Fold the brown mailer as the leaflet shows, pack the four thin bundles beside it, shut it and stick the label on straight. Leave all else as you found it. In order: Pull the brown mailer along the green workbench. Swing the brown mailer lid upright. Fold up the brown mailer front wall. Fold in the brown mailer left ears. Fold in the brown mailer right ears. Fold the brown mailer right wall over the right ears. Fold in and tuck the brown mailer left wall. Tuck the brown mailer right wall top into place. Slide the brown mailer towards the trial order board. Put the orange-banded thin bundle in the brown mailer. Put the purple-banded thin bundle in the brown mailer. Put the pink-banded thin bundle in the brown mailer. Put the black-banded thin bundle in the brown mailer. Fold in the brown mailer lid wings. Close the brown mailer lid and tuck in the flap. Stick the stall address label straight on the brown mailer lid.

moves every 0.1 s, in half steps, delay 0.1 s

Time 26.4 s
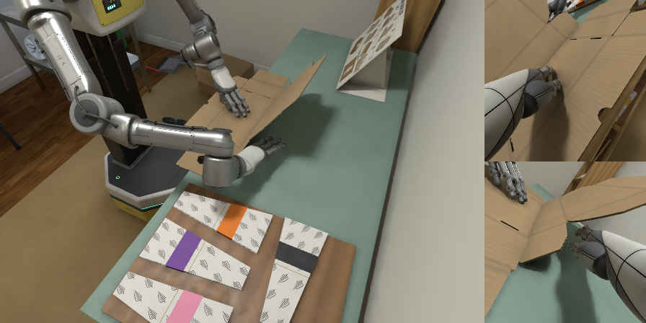C549 R507681397522595524563467571039t530604601i529654605m505665610r481657605e406624397 L481685480503600498440503580039t531395601i529345604m504334610r481344605e454656586

R439482422493496510500
R441484421490496512500
R443486421488496511500
R439486428488494513500e479466468
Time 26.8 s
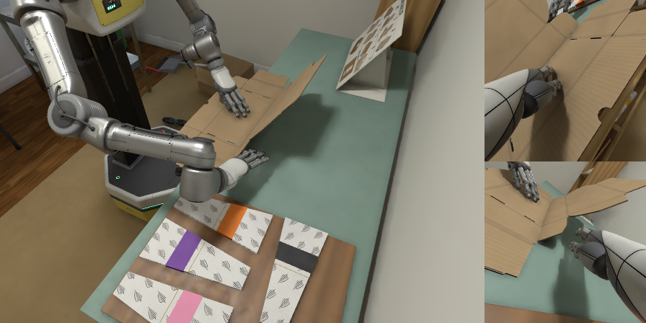C549 R494677380516597517562477575039t530604601i529654605m505665610r481657605e398620389 L481685480503600498440503580039t531395601i529345604m504334610r481344605e453656586

R433488439486494512500e469470467
R426488462486492512500e445482470
R418488489486490512500
R418486514486488512500
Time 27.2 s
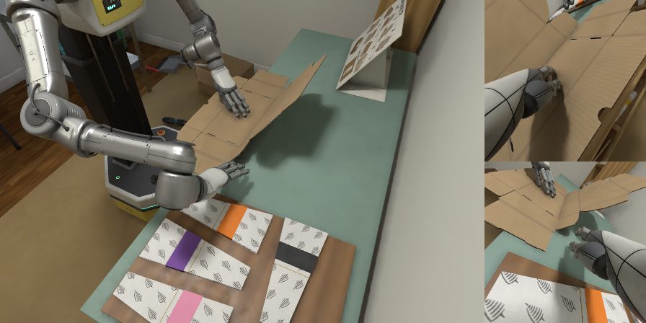C549 R478675368506600507560490580039t530604601i529654605m505665610r481657605e389614382 L481685480503600498440503580039t531395601i529345604m504334610r481344605e453656586

R423486537486486510500
R443490560489486509500 Lm499526522
R465492579491488508500
R494496591496490505500
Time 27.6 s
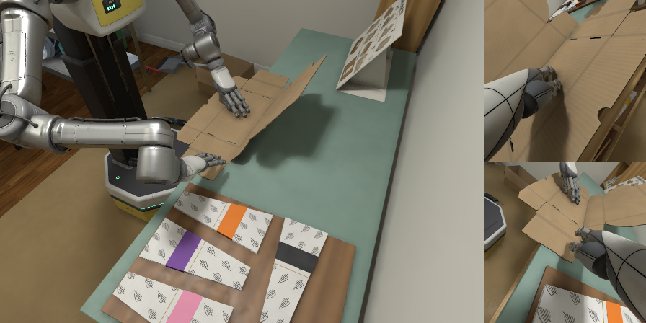C549 R462673377499600497552503586039t530604601i529654605m505665610r481657605e371613377 L481685480503600498440503580039t531395601i529345604m504334609r481344605e454657586

R518500596499494502500
R535502595
R543504595502498501500
R548504595 Lm498527522
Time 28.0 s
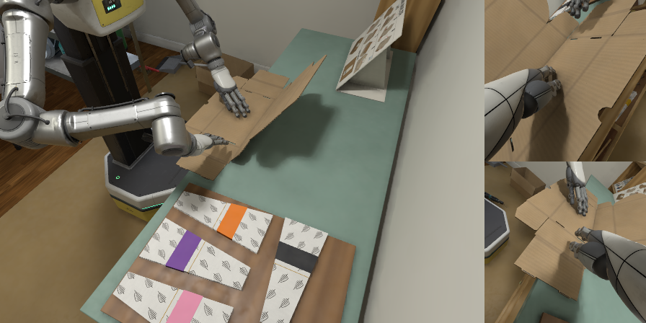C549 R467673397498600495548505587039t530604601i529654605m505665610r481657605e371616379 L481685480503600498440503580039t531395601i529345604m505334610r481344605e454657586

R548504595
R548504595 L500526506
R545506590
R530516558
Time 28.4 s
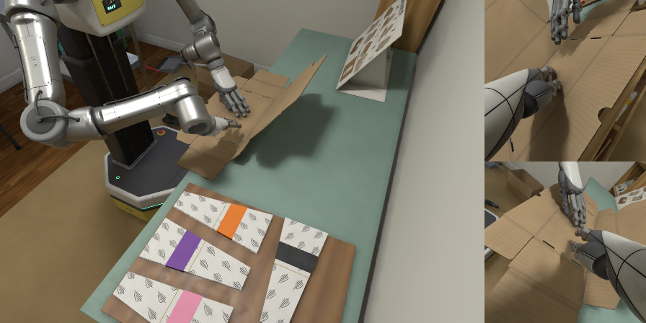C549 R477674418497600496548505588039t530604601i529654605m505665610r481657605e382622385 L482685480503600498440503580039t531395601i529345604m505334610r481344605e454657586

R510528520
R500532500
R498532499
R500534500
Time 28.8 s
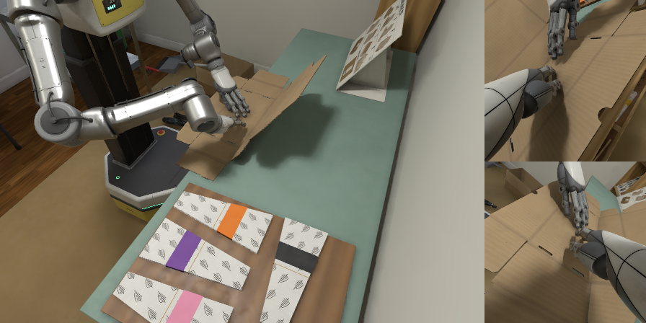C549 R480680423498600496548505588039t530604601i529654605m505665610r481657605e386626389 L481685480503600498440503580039t531395601i529345604m504334610r481344605e454657586

R502534501
R500534500
R499540504i500500501 L500522506
R501536504m498496505 L502488507e533486475
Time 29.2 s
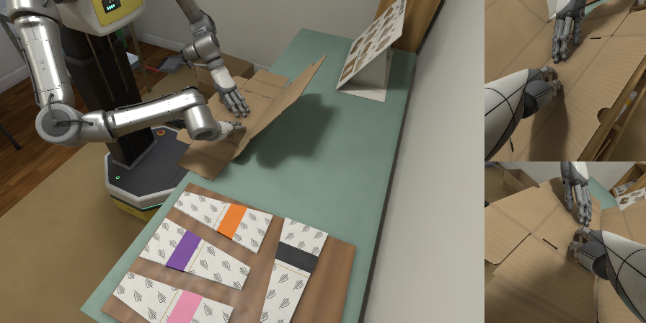C549 R480685422501600499548501588040t531606599i529656603m506670605r481658604e385628390 L481685480503600498440503580039t531395601i529345604m504334610r481344605e454657586

Rt499498503 L502448507e546480466
Rt499497504i500499502m497494507 L502440507m501523517
Rt499497504m497494508r499497504 L501452504m501513508
R494520505t499495506m496493509r499496504 L499464502m501486491
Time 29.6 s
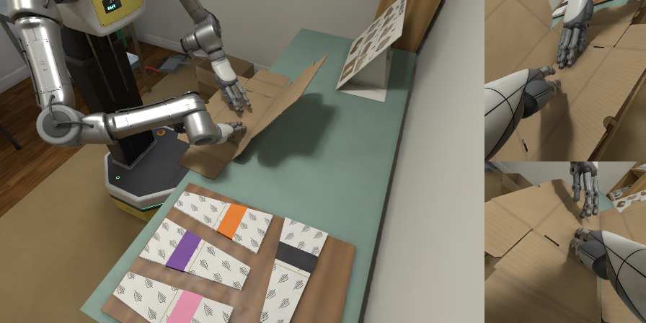C549 R481686423502600502547497588039t532609595i529658601m506671602r481659602e384630391 L481675481498600503439496579026t531395601i529345604m503361631r481344605e459654582

Rt498494507i499497504m496492510r499495506 L499476504m501479485
Ri499496504m496491511r499495506 L493492527496512499500m501480484
Rt498492510m496490512r499494506 L486504557487524494500m501490490
Rt498491511i500497503m496489513 L481508572482530492500m500492492
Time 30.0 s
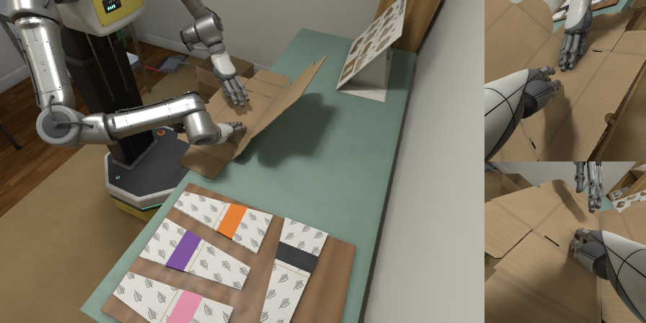C549 R481686423503600503547496588040t532608596i529657602m506671603r481659603e384630391 L480671485498600502444497583036t531395601i529345604m505340617r481344605e461653584

Ri500495505m496488514r500494506 L482508570482530492500m500495495
Rt498491510i500495505m496488514r500495506 L483510566482530492500
Rt497491510m496487515r500496505 L482512564481530494500
Rt497490511m496485516r500495506 L477516560479530493500
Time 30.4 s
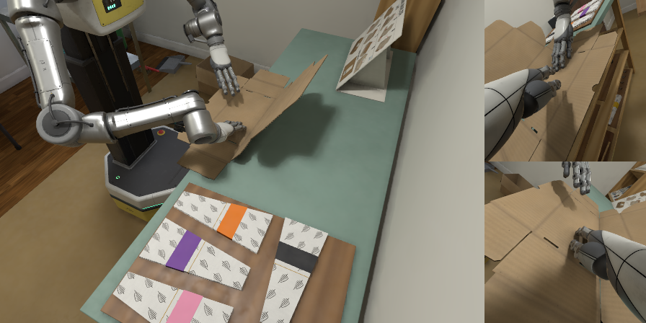C549 R481686423503600503547496588039t531607598i529655604m505669606r480656605e384629391 L476673499504599488465513593039t531395601i529345604m505334611r481344605e455648610

Rt498492509m496486515r500496505 L473522559477528495500
L467530559476528497500
Rm496486515r501496504 L462536555476526497500
Rt498492510i500497504m496485515 L457542549475524498500
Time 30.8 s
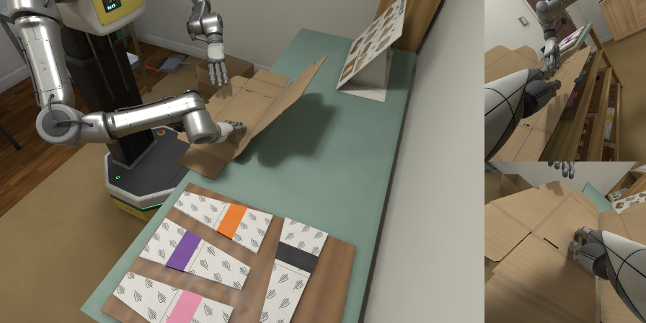C549 R481685423503600503548496588039t531606599i528654605m505668607r480656606e384630391 L470678511504595470487530595039t531395601i529345604m505334610r481344605e448635632

Rr501497503 L455546542475522498500
L456554526477518499500
Rt497490511i501497503m496484516 L455564509481512500500
Rt497489511m496483516 L458574487483506501500
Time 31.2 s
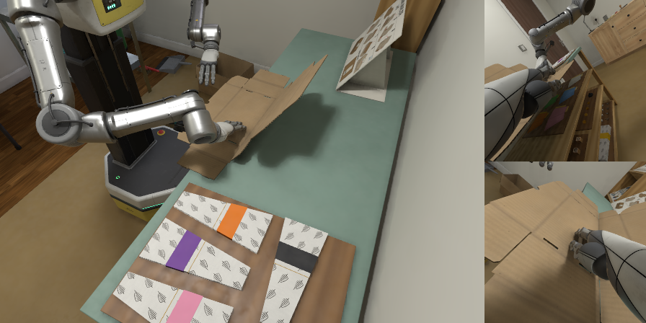C549 R481685424503600503547496588039t531606599i528654606m505668608r480655606e384630391 L460688518500588453501547588039t531395601i529345604m505334610r481344605e446625643

Ri501498503m496482516r501498502 L462580469487500500500
Rt497489512i501498503m496482517 L469584459491498501500
Rt497489511i501498502 L477582455493498502500
Rm496482517 L485554468496498501500
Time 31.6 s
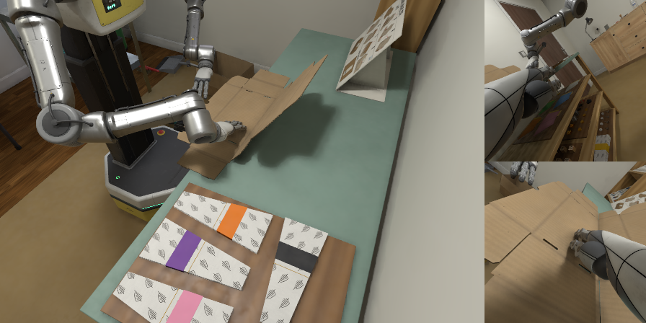C549 R481685424503600503548496588038t531606600i528654606m505667608r480655607e384630391 L452706511499583445501555583039t531395601i529345604m505334610r481344605e441636636

Rr502499501
Ri501499501 L500502500
Rm496481518r502500501
Rt497488512i501500501
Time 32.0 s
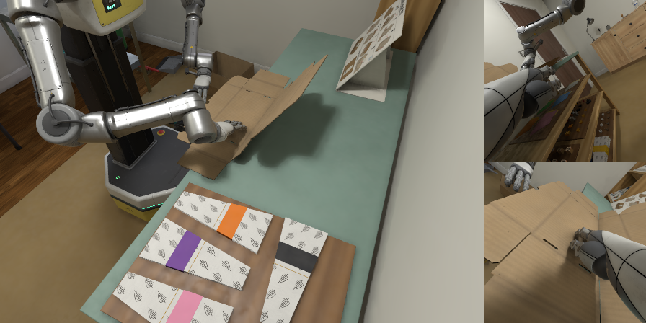C549 R481685424503600503547496588038t531606600i529654606m505667608r481655607e384630391 L451711508499583444501556583039t531395601i529345604m505334610r481344605e439641631

Ri501500500m496480518r501500500
Rr501499501
Rt497487513i500495505m496479519 L503502499
Ri501500499r500500499
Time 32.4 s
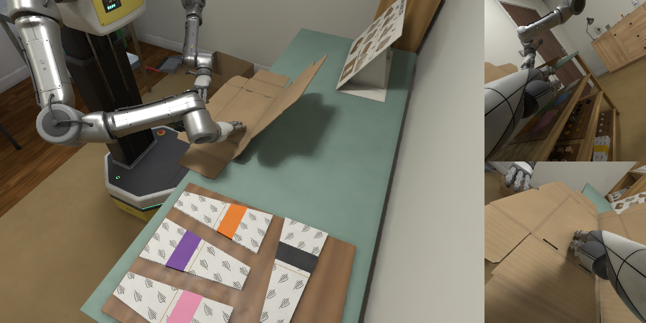C549 R481685424504600503547495588038t531606600i529653607m505666609r482655607e384630391 L451711508499583444501556583039t531395601i529345604m505334610r481344605e439641631

Rt497487513i501501498
Ri501502497r499501498
Ri501502497
Rt497487513i501502496 L507496490
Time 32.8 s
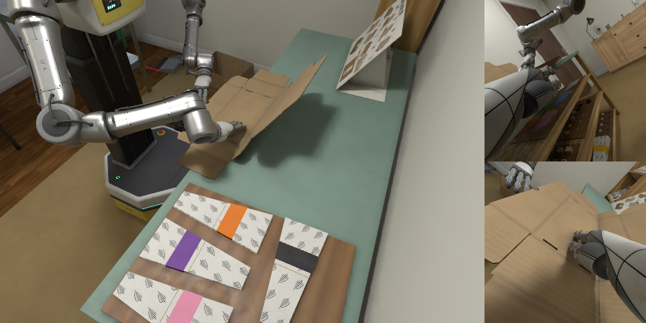C549 R481685424503600503547495588039t530605601i529653607m504666609r481656605e384630391 L451711508499583444501556583039t531395601i529345604m505334610r481344605e439641631

Ri501501496m496479519 L519492466
L530490446502500501500
Ri500501496 L533488441
Ri499501500m497479519 L533486443503500499500
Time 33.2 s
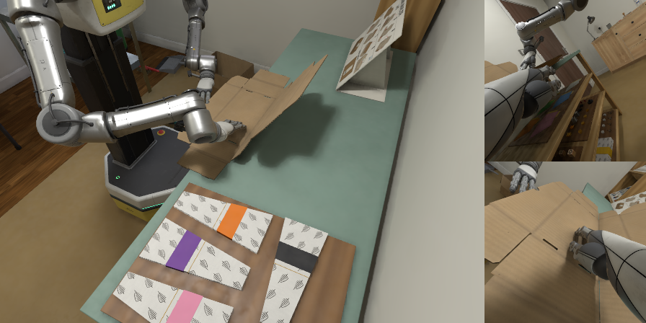C549 R481685424503600503547496588039t531605601i530654604m504667609r481656605e385629391 L455709500499583444501556583039t531395601i529345604m505334610r481344605e442644626

Ri499499503m497478520 L532488445
Ri499498503 L524482457502500501500
Ri500500501 L509470480504500499500
Rm497477520 L498462499504498499500
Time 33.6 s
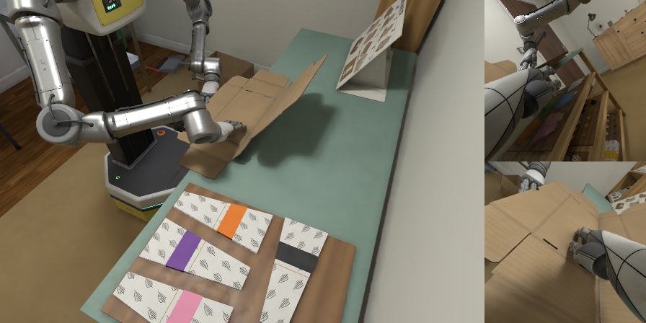C549 R481685424503600503547495588039t531605600i529654605m505667609r481656605e384629391 L461706490499584446501554584039t531395601i529345604m505334610r481344605e447647617

L496460507506498500500
Ri500501499 L498458506511498499500
Ri500502498m497477520 L499456504513498500500
R493530496481502513500 L501452503513498498500r501496496
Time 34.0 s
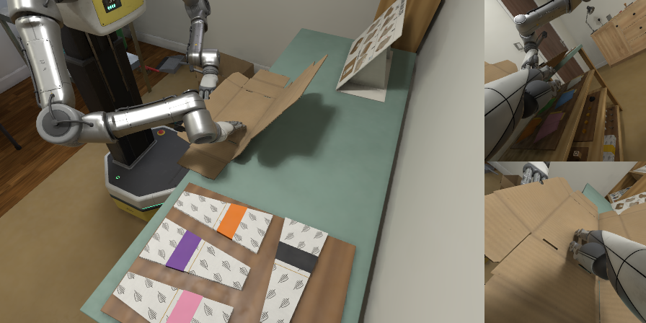C549 R481685424503600503547495588040t531605601i529656604m504666609r481656605e384630391 L461698491499588453499547588039t531395601i529345604m505334610r480347609e445647619

Rm497476520 L506454502513496498500
L511456499515496499500r501495495
L513456498517498499500r500497496
L516456495517498499500r499496495
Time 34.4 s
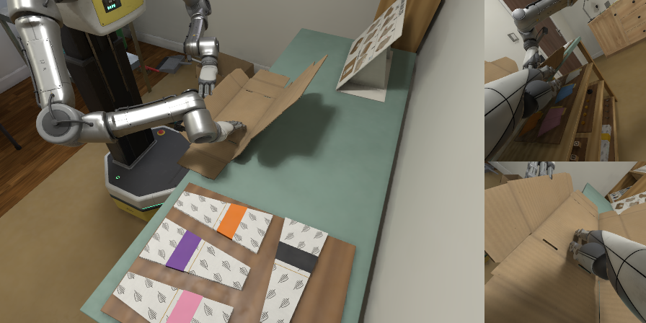C549 R481685424503600503547496588040t530605601i529656604m504666609r481656605e384629391 L462689492500593464497536593039t531395601i529345604m505334610r483348611e446647619

L519458491515496499500r497494493
Rm497476520 L523460488515496499500
L528462486515498499500r495490489
Rm498476520 L530468484515498500500r494488487
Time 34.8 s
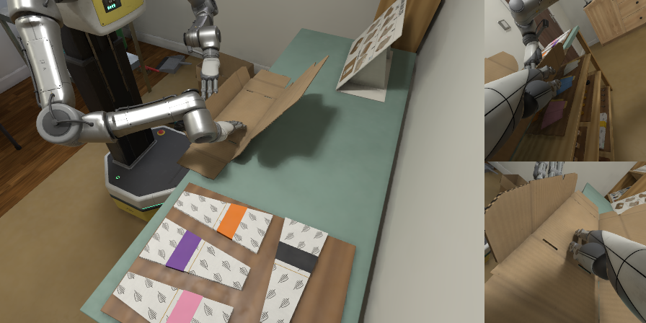C549 R481685424503600503547496588040t530604601i529656604m504666610r481656605e385629391 L466682491501597478495522597039t531395601i529345604m505334610r487352615e454646614

L535476482515498500500r493487485
Rt497488512 L538482480515498500500r490486484
Rm499476520 L540492479515498500500r488487484
L540502481514498502500r488490486
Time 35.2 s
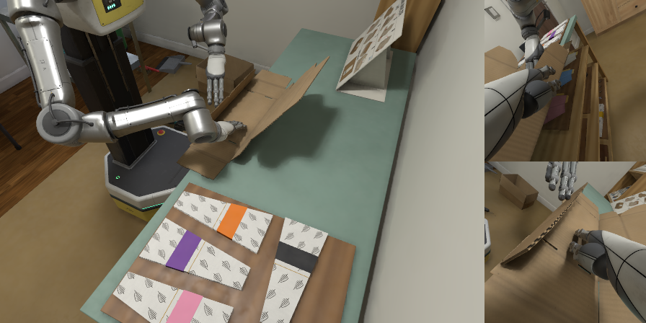C549 R481685424503600503548496588040t530604601i529656604m504666610r481656605e385629391 L472677488501599489496511599039t531395601i529345604m505334610r487343604e466642606

Rt497486513m499476521 L537510482516496503500
Rt496486514 L530512486514496502500r489498497
Rt496485515 L517508493508498501500m500499499r491502502
Rt497489512 Lr491503504
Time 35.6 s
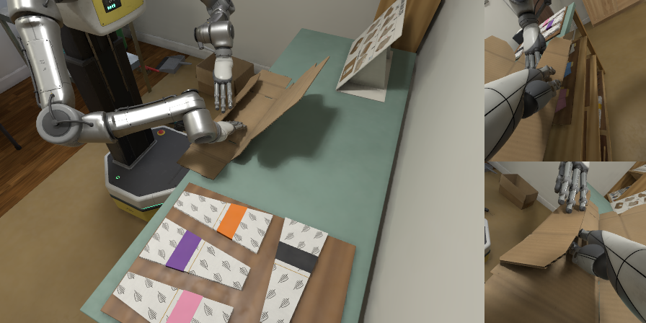C549 R481685424504600503548496588042t530603601i529656604m504666610r481656605e384630391 L478678486501600497496503600039t531395601i529345604m507334610r481334592e474640598

Rt497490511 L507508498506496502500m497499499r492503504
Rm500476520 Lm496500500r492505506
Rt498491510 Lm496501500r492507509
Rt498492509 L499506502501494503500m496501500r492508510
Rt498493508 L481502513492494504500m496499497r493508511
